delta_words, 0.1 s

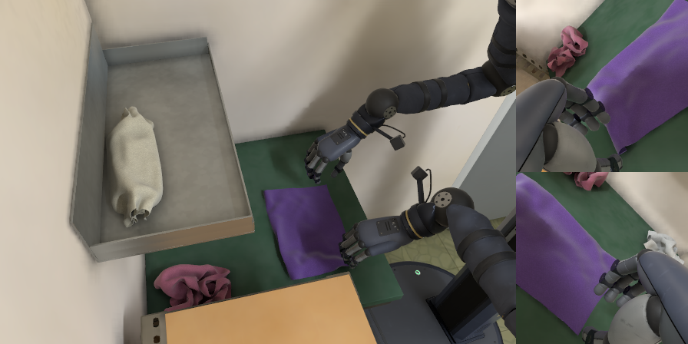R 169 763 629, -13 99 -6, -91 -14 -39, 37, tips 14 21 124, 21 73 125, 4 73 125, -13 73 122, -28 75 109. L 219 763 418, -13 99 0, 99 13 3, 36, tips 15 -21 124, 21 -73 125, 4 -73 125, -13 -73 122, -28 -75 109. Camera 818, 0 76 64, 100 1 0

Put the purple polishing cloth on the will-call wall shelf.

R left 11 up 15 near 3 tipaway 1 tipright 2 open 1t500499500i500500500m500500500r500500500l501501500 L left 11 up 15 near 2 tipright 2 open 1t500501500i500500500m500499500r500500500l500500500
